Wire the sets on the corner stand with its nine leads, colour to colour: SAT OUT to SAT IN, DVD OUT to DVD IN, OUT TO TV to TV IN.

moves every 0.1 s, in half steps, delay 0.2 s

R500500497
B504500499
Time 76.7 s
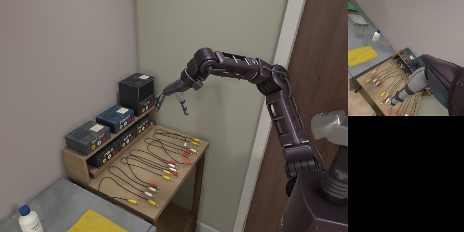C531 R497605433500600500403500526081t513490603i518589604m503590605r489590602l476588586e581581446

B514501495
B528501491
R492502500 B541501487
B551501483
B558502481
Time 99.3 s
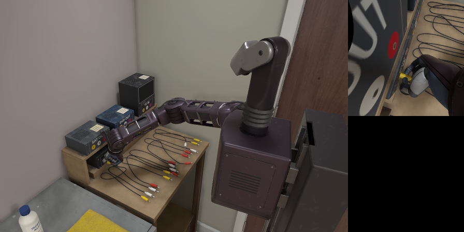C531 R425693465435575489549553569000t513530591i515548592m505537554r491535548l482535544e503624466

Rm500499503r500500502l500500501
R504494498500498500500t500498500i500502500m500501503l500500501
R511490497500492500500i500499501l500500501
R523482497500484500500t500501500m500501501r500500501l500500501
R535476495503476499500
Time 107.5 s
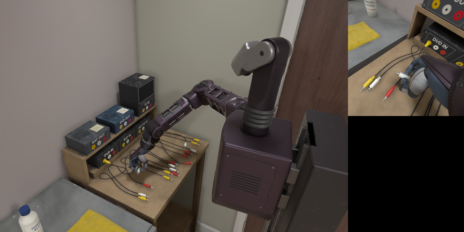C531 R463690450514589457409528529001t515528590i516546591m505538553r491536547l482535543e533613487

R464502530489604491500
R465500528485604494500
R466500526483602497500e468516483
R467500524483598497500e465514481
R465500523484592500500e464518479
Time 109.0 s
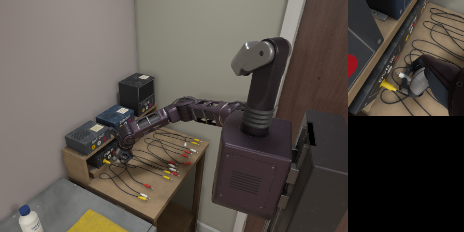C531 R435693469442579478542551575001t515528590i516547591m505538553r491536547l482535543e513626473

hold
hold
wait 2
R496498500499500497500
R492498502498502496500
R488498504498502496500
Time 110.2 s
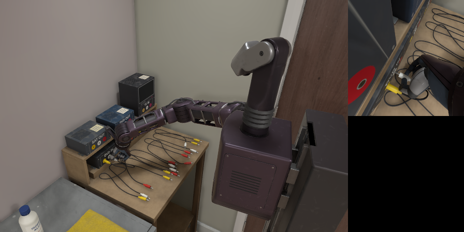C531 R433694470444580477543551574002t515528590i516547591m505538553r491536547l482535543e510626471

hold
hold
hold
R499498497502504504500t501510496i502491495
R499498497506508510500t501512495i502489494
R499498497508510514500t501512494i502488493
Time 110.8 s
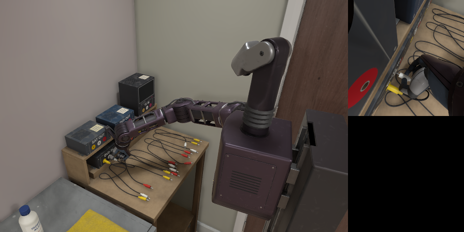C531 R432693470444580478543551574002t515528590i516547591m505538553r491536547l482535543e510626471

R497496498508510514500t501513494i501487492
R496496500507508509500t502513494
R493496500503506502500
R490496501499504497500t503515492i503485490
R486496503498504499500t504517490i504483488
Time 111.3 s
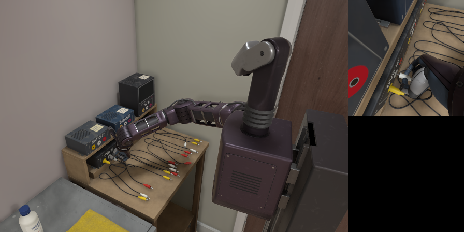C531 R432693471435575487545551573001t514529590i516547592m505538553r491536547l482535543e512627471

R484496504498506499500t504520488i504481486
R485496502501508498500t504522486i505479484
R484496504501508498500t506523484i506478481
R484496504500506500500t506523484
Ri506477481
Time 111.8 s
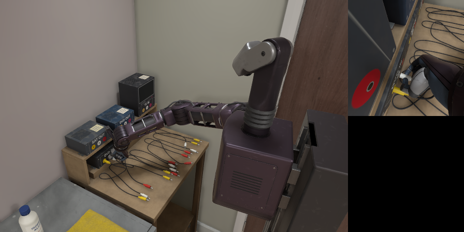C531 R430693471436576490550551570000t513530590i515547592m505538553r491536547l482535543e509628469

hold
hold
R487498502
R485498502
hold
R486498503
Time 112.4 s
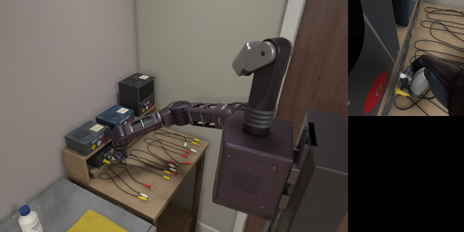C531 R429693472436576491551551569000t512530590i515547592m505538553r491536547l482535543e507628468

R496498500
R505498496e504492509
R507500497
R504498498500500500500
R502498497t504521485i505479483
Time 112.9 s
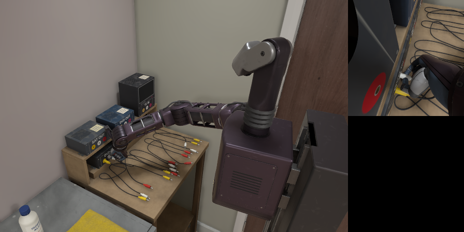C531 R429693472436576491551551569000t513530590i515547592m505538553r491536547l482535543e508627468

R502498497t503517488i504482487m500500499l500501499
Rt503513492i503486491m500501499r500501499
Rt502511494i502488493
hold
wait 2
Rt501506497i500494497
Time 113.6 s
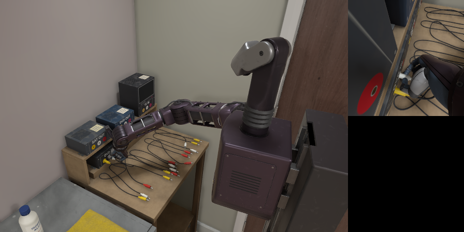C531 R430693472436576491551551569001t513529590i517547592m505539552r491537546l481536542e508627469

R499498497t500501500i499500500
Rt500498500i500502500
Rt500496500i500504500
Rt500493500i500508499m500499503r500499502l500499502
R501498498t501495500i499508499m500499505
R505494499500498500500t501498500i499504499r500499503l500499503
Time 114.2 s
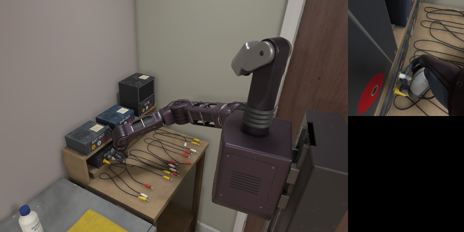C531 R429693472436576491551551569006t513526590i516551592m505538552r491537546l481536542e508627469

R513488498500492500500t501501500i499500500m500500505r500498506l501499503
R523482497500482500500i499499500m500500505r500499503
R535476495503472499500l501498503
R546476490503456499500m500499503r500500502
R550478483504440498500r500500502l500499503
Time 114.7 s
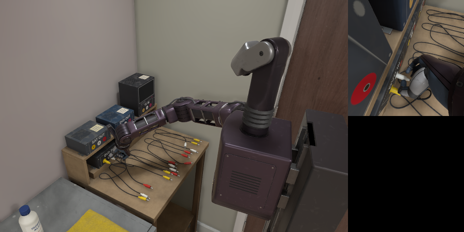C531 R433691472437576486545551573011t514523591i515556592m505537560r491535552l482534546e511626472

R548488478508424495500e558474539
R543496474512412496500r500500502e549474531
R535502472511402497500e541480525
R529506471509398496500e527484516
R526508471508396495500r500499501e517486510
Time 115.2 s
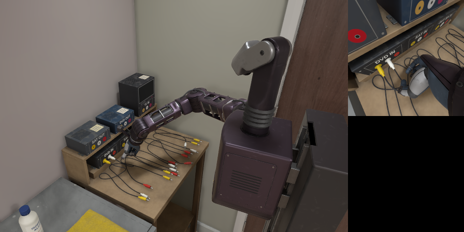C531 R445687466458580457492545589010t515524591i515556591m505536562r491534555l482532550e525620482

R525508470505396496500e502488504
R526506469504394498500
R524504468504394498500
R525502466503396499500
R526502464503394502500
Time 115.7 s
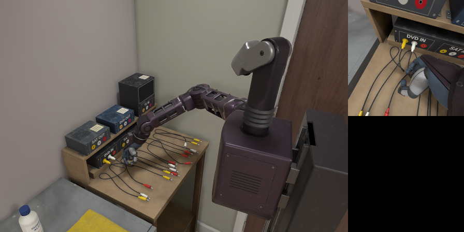C531 R453690458510583445424542550010t515524591i515556591m505536562r491533556l482532550e528617484

R529502464502394508500
R531504463501396514500
R532506466496400523500e495518492
R531508467487404530500e501522494
R529512471480414534500e510530494
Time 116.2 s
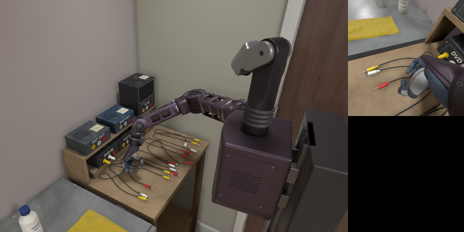C531 R462691450543586475412535469010t515524591i515556591m505536562r491533556l482532550e524621481

R528518477475424534500e508536491
R522518483479442527500
R514516488484460519500
R507512492491478511500
R502508497495490504500
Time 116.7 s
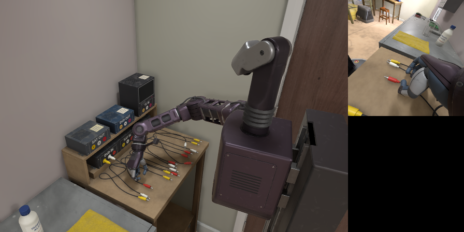C531 R468695445532594484446504416010t515524591i515556591m505536562r491533556l482532550e525628479

R501504498
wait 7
R501500498
hold
hold
hold
R511514493
